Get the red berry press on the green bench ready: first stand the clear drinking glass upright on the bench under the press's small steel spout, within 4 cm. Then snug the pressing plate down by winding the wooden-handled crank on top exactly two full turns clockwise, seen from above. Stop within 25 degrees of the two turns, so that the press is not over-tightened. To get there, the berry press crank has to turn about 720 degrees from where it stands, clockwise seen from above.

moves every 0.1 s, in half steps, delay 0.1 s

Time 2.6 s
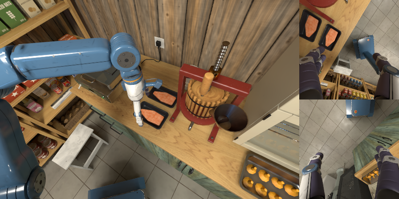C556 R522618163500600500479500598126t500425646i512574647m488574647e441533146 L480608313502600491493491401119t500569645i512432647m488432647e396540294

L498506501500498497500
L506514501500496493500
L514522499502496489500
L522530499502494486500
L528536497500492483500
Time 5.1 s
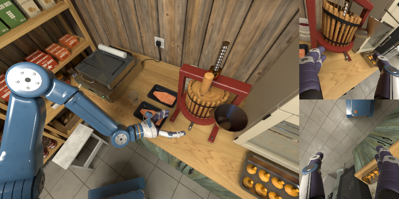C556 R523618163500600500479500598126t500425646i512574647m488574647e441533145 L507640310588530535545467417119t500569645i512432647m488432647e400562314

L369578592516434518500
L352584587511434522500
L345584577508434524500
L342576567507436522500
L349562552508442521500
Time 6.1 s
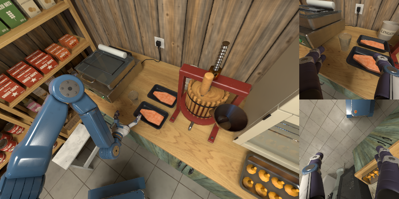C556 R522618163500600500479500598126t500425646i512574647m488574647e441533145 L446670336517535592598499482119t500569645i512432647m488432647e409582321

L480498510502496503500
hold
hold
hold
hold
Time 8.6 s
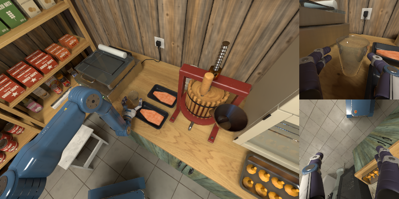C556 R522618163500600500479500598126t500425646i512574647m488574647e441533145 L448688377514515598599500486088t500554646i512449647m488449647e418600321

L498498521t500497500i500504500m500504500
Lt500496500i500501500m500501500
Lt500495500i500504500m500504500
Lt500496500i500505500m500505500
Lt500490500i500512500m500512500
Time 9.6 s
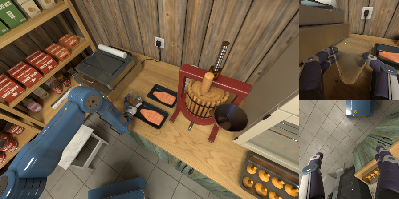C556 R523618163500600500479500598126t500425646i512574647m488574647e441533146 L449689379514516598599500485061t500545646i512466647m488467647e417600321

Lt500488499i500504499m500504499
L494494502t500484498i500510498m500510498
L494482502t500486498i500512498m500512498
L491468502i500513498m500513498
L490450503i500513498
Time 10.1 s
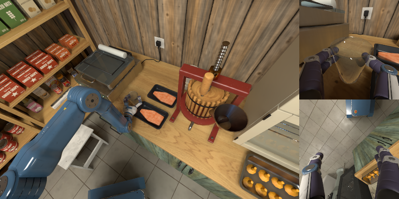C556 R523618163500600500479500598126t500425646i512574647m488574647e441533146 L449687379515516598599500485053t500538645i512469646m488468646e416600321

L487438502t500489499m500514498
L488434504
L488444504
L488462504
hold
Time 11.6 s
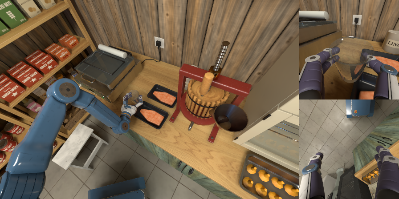C556 R523618163500600500479500598126t500425646i512574647m488574647e441533146 L456674370526517595596500473053t500539645i512470646m488468647e395595327

L559490425495532504500
L563492425495532504500
L564494426495530504500
L568496424495530506500
L569498425495528506500
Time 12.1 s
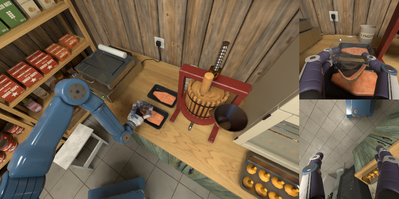C556 R523618163500600500479500598126t500425646i512574647m488574647e441533146 L474673350550522584586501449053t500539645i512470646m488468647e411587322

L572500426494528505500
L574502429494528505500
L576504432495526506500
L579508438496524505500
L583514440496522505500
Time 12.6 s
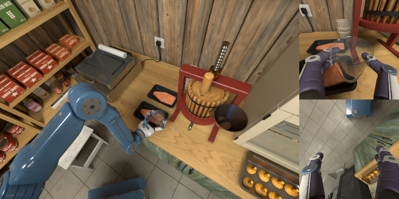C556 R523618163500600500479500598126t500425646i512574647m488574647e441533146 L495675331566528569572502430053t500539645i512470646m488468647e434580305

L585522446496520505500
L582532453498518504500
L583536457500516503500
L579532458498510501500
L568524464498506501500
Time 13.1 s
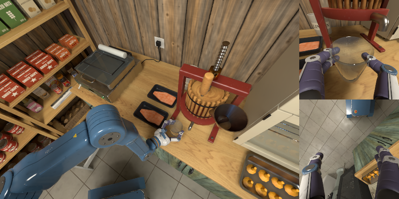C556 R523618163500600500479500598126t500425646i512574647m488574647e441533146 L518683318575532558560504420053t500539645i512470646m488468647e451584285

L554520469
L537520477500502500500
L522518486
L508512494t500494500i500505499m500507499
Lt500501500i500500501m500501500
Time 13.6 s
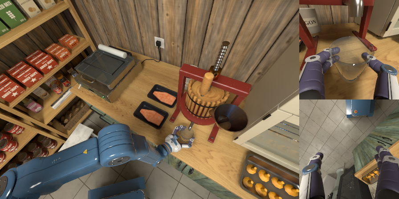C556 R523618163500600500479500598126t500425646i512574647m488574647e441533146 L530689312576532556559503419052t500539645i512471646m488469647e458591273

Lt500503500i500497500m500497500
Lt500505500i500495500m500495500
Lt500511500i500485500m500486500
Lt500512500i500483500m500484499
L494498502t500506501m500488500
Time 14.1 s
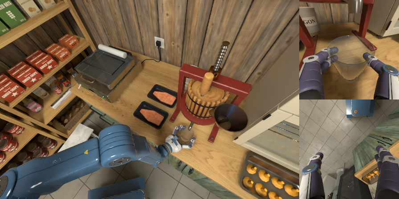C556 R523618163500600500479500598126t500425646i512574647m488574647e441533146 L530690312576532556558503419067t500546645i512462647m488461647e459592273

hold
L496498501
Lt500499500
hold
hold
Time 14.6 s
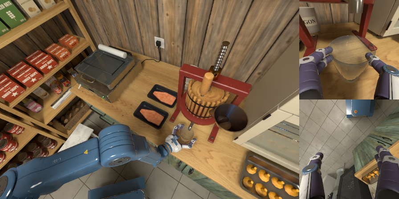C556 R523618163500600500479500598126t500425646i512574647m488574647e441533146 L530690312576532556559503419080t500549646i512452646m488452647e459592273

L472496483
L449492466
L432474454
L430454450t500495500i500505500m500505500
L444426462502500499500
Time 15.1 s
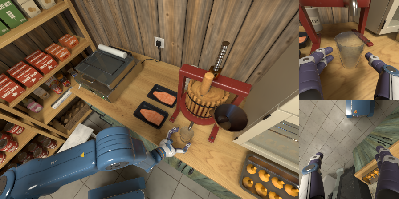C556 R523618163500600500479500598126t500425646i512574647m488574647e441533146 L520687305576533556558503419080t500549645i512452646m488452647e459588270

L464404482504502495500i500505500
L478392501506508485500t500497500i500505500m500505500
L484394512510512477500i500505500m500505500
L487398520514514472500t500496500
L488402521516514468500t500497500m500502500
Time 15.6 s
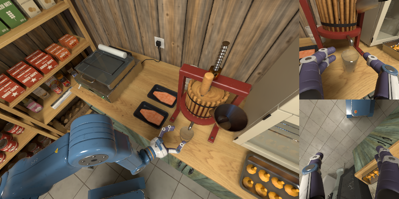C556 R523618163500600500479500598126t500425646i512574647m488574647e441533145 L513663302582521552553501416067t500544645i512460646m488459647e452570271

L490402523516516468500t500492500i500505500m500505500
L490398523517516470500t500498500i500502500m500502500
L488392521513512475500i500499500m500501500
L489390518508508481500t500502500i500498500m500499500
L491386514504504489500
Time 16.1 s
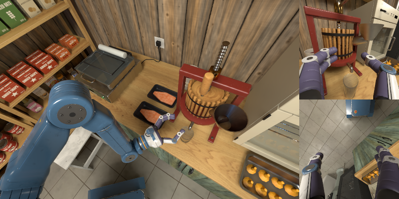C556 R523618163500600500479500598126t500425646i512574647m488574647e441533145 L512636306590495543543500410060t500539645i512462646m488462647e435563292

L494386512m500499500
L498382511
L498386511
L501384512
L503388510
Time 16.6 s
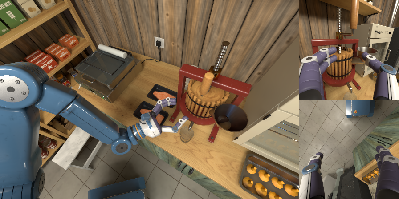C556 R523618163500600500479500598126t500425646i512574647m488574647e441533146 L513608308590492542542500409061t500540646i512461646m488462647e410549300

L503400508
L501420504
L498452504
hold
hold
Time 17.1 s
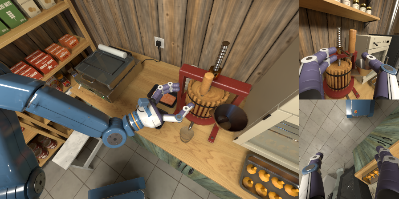C556 R522618162500600500479500598126t500425646i512574647m488574647e441533146 L515588309590492542542500409061t500540646i512461646m488462647e396541294

L493500508
hold
hold
L510494510
L528494517500500503500
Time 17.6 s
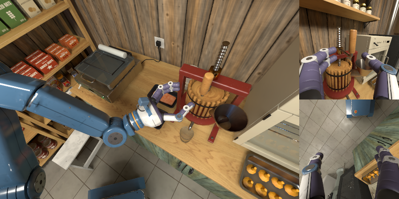C556 R522618163500600500479500598126t500425646i512574647m488574647e441533146 L515589309590492542542500409061t500540646i512461646m488462647e396541294

L543494523500502503500
L544494525
L543494527
L539492528
L536492528
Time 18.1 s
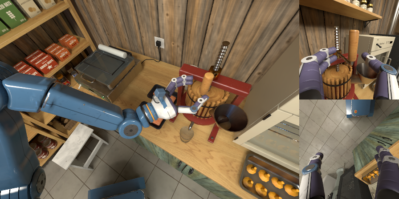C556 R523618163500600500479500598126t500425646i512574647m488574647e441533146 L527588315591493541541500409061t500540646i512461646m488462647e404540290

L526494528
L493496528500496500500
L459498529500494500500
L435498537500490500500
L425496547500486500500
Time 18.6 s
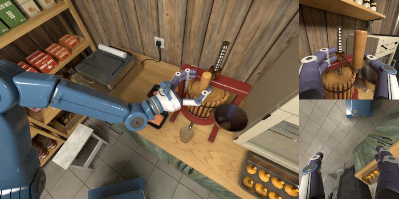C556 R523619162500600500479500598126t500425646i512574647m488574647e441533146 L529587321590493543543500410062t500541646i512461646m488462647e406542293

L421498562499480498500
L426500574500476497500
L436502584504470495500
L449502591504468495500t500498500
L465500597503476498500
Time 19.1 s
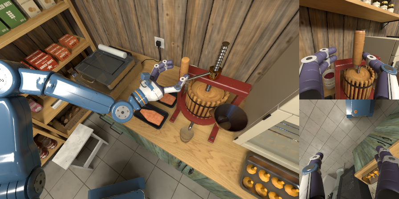C556 R522618163500600500479500598126t500425646i512574647m488574647e441533145 L513587337580490559559500420062t500541646i512461646m488462647e390553309

L479498601500486503500
L494496605496498505500
L508496604495504506500
L522498596
L539496588
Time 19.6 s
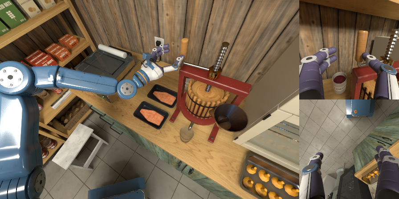C556 R522618163500600500479500598126t500425646i512574647m488574647e441533145 L513588363577493564564500423062t500540646i512461646m488462647e387564317

L557496572
L563498553498502501500
L534506499497510502500
L496512448496516505500
L479514416495516506500
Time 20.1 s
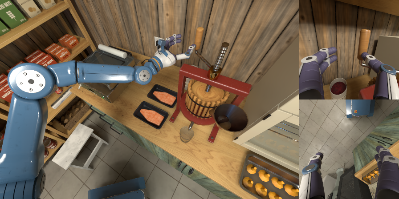C556 R523619163500600500479500598126t500425646i512574647m488574647e441533145 L527589373580494560560500420061t500539646i512461646m488462647e404560312

L487512407494514509500t500501500
L509514403494510509500
L530514404493508510500
L548514411494506509500
L554512422496508508500
